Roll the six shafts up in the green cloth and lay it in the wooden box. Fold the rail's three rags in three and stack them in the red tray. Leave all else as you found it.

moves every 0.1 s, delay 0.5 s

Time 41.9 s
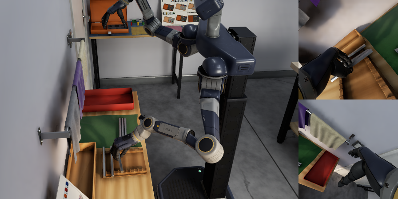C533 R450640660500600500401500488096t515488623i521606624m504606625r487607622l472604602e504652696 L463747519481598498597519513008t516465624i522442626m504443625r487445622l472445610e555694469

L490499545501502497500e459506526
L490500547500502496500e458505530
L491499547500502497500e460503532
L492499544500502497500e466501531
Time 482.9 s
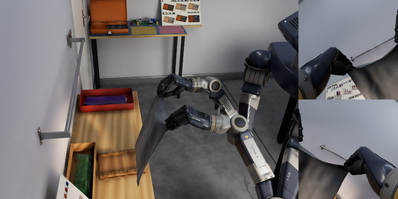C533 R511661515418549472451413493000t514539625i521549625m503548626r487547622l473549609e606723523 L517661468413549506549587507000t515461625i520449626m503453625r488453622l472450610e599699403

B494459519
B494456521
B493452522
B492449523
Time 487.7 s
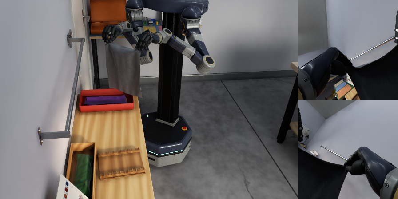C533 R440661659475549417477413456000t514539625i521549625m503548626r487547622l473549609e490723740 L482661637444549433523587544000t515461625i520449626m503453625r488453622l472450610e583699664

hold
hold
hold
hold
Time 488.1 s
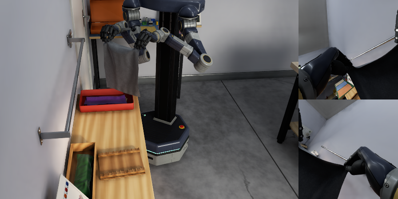C533 R438661661476549416477413455000t514539625i521549625m503548626r487547622l473549609e487723743 L481661639445549432523587544000t515461625i520449626m503453625r488453622l472450610e581699668

hold
hold
hold
hold
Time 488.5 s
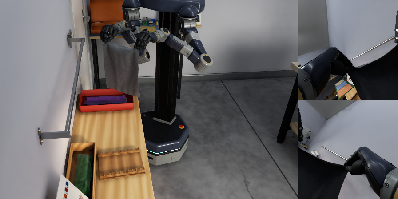C533 R439661660476549416477413455000t514539625i521549625m503548626r487547622l473549609e487723743 L481661638445549432522587544000t515461625i520449626m503453625r488453622l472450610e581699668

hold
hold
R498499502500499500500 L499499505
R496500503500498500500 L497499508500499500500
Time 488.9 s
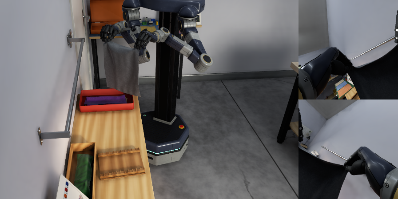C533 R439661660476549416477413455000t514539625i521549625m503548626r487547622l473549609e487723743 L481661639445549432523587544000t515461625i520449626m503453625r488453622l472450610e581699668

R492500503500497500500 L495500513500497500500
R488501504500495500500 L493501517500496500500
R486501504500494500500 L490501521500496499500
R484501505500493500500 L489500523500496499500
R483500505499493500500 L488500525499495500500e465496494
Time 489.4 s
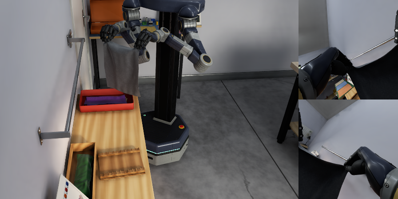C533 R438661661477549416478413455000t514539625i521549625m503548626r487547622l473549609e486723742 L481661640446549432522587545000t515461625i520448626m503453625r488453622l472450610e580699668

R482501505499493500500 L488501525499495500500e463495496
R482501504500493500500 L488501524500495500500e462495498
R482501504500493500500 L488502522500495499500
R484501504500494500500 L489502519500496499500
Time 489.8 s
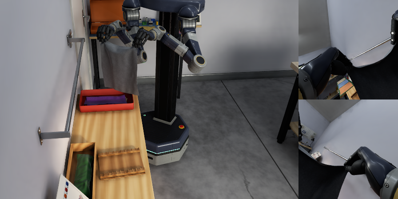C533 R432662661484550415482414453000t513539625i521548625m503548626r487547622l473549609e479723739 L477662648450550429520586546000t515461625i520448626m503453625r488453622l472450610e568699666

R486501503500496500500 L490501517500497500500
R488502502500497500500 L490501513500497500500
R488503502500497500500 L490503510
R487503501500498500500 L489504508500498500500
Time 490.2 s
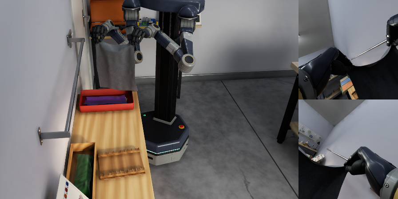C533 R425663663493549413487413452000t513539625i521548625m503548626r487547622l473549609e472722735 L471663657456549425517587547000t515461625i520448626m503453625r488453622l472450610e552697664

R487503501500498500500 L488504509500498500500e483503508
R488505501500498500500 L487504509500498500500e484510512
R487505501500498501500 L487505508500498499500e486514515
R488505501500498501500 L488505507e488511514
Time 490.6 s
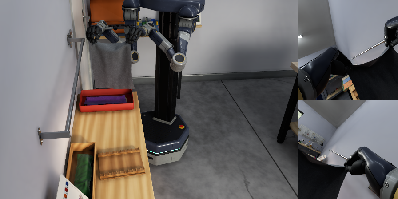C533 R419664663498550413490414451000t513539625i521548625m503548626r487547622l473549609e466720733 L467664663459549423515587548000t515461625i520448626m503453625r488453622l472450610e542696666

R490505501 L489505506499499500500e490508511
R491504501500499500500 L490505505e492507510
R493503501 L492503504500499500500e493507509
R495502501 L495502503e495506509
